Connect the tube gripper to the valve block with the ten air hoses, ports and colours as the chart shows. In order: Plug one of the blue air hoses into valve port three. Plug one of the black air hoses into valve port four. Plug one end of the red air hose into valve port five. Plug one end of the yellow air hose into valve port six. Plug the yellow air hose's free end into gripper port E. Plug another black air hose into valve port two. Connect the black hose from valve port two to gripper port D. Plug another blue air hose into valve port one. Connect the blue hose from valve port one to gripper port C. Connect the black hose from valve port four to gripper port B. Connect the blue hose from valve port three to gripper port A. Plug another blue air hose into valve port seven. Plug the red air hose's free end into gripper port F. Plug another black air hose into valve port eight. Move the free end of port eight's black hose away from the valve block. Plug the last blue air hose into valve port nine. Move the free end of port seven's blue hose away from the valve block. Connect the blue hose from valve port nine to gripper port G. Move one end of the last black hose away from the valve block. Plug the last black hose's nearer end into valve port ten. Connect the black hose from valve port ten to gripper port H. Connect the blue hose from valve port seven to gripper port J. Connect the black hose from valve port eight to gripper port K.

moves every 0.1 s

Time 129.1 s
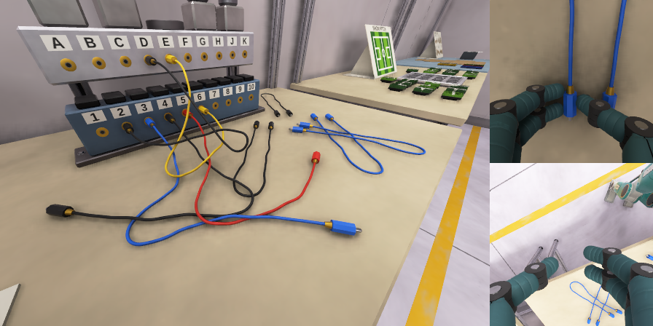C535 R615475265500600500405500470026t500478645i512521646m488521647e639443199 L364549295501600501410500543011t500513644i512485645m488485645e365463224 E500536

L499507498t500484493i500513496m500513496
hold
hold
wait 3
L499501500500500500500
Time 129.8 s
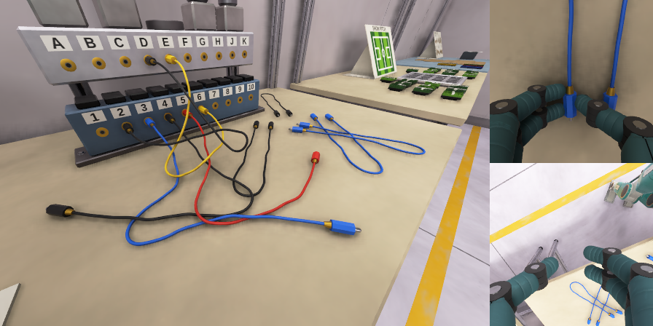C535 R615475265500600500405500470026t500478645i512521646m488521647e639443199 L364549295501600501410500543008t500512643i512486645m488487645e365463224 E500536

hold
hold
hold
L500500500
